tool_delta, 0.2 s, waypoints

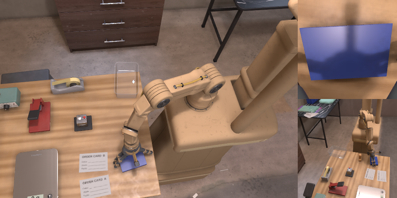R 17 1108 290, 5 97 -24, -94 -3 -33, 106, tips 0 -86 108, 10 76 115, -10 75 116. Camera 1863, 7 88 47, 100 -8 0

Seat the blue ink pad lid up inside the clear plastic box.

R499500503500500500500t500503502i500497501m500498501
